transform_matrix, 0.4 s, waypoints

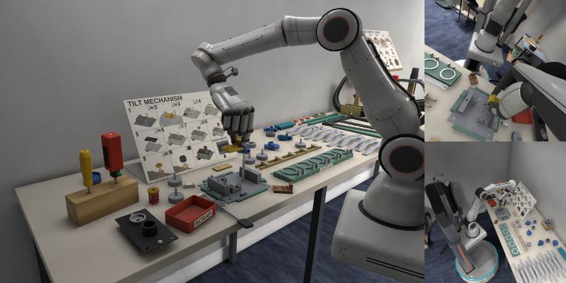R 531 2 168, -1 -7 -100, -92 39 -2, 8, tips 22 46 176, 22 86 178, 10 64 89, -14 61 79, -31 59 72. Base. Camera 134 881 476, 47 -83 -31, -87 -49 1
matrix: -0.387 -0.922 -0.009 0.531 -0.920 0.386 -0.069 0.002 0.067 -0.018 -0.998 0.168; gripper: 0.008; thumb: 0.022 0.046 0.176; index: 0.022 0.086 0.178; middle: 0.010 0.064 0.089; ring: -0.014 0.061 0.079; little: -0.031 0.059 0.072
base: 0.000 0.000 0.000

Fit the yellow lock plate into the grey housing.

matrix: -0.374 -0.927 -0.005 0.532 -0.926 0.374 -0.061 0.007 0.058 -0.019 -0.998 0.084; gripper: 0.000; thumb: 0.023 0.056 0.174; index: 0.023 0.076 0.175; little: -0.030 0.059 0.073
